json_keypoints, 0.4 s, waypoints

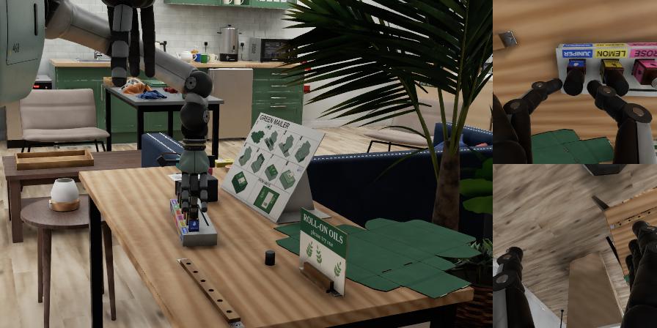R 365 -303 499, 0 0 -100, 0 100 0, 126, tips 0 -75 145, 23 74 147, 0 74 147, -23 74 147. L 439 364 101, 1 -11 -99, -6 99 -11, 30, tips 0 24 145, 23 -103 129, 0 -23 147, -23 -102 129. Base. Camera 487 -1164 566, 5 97 -22, 100 -5 3
{"right": {"points": [365.5, -302.8, 618.8, 365.2, -376.0, 498.9, 365.3, -229.9, 498.7], "thumb": [0.0, -75.3, 145.1], "index": [23.0, 73.7, 146.7], "middle": [0.0, 73.7, 146.7], "ring": [-23.0, 73.7, 146.7]}, "left": {"points": [438.2, 377.4, 220.4, 437.8, 388.9, 98.4, 440.6, 339.7, 103.9], "thumb": [0.0, 24.4, 145.0], "index": [23.0, -102.8, 129.0], "middle": [0.0, -22.9, 146.7], "ring": [-23.0, -102.2, 129.5]}, "base": [0.0, 0.0, 0.000]}

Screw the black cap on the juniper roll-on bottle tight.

{"right": {"points": [365.8, -303.1, 618.6, 365.5, -376.2, 498.7, 365.5, -230.1, 498.6], "index": [23.0, 73.6, 146.8], "middle": [0.0, 73.6, 146.8], "ring": [-23.0, 73.6, 146.8]}, "left": {"points": [437.8, 376.3, 219.9, 437.3, 385.7, 98.2, 439.6, 341.4, 102.9], "thumb": [0.0, 20.9, 145.0], "index": [23.0, -103.0, 128.9], "middle": [0.0, -19.4, 146.7], "ring": [-23.0, -102.4, 129.3]}, "base": [0.1, 0.1, 0.000]}
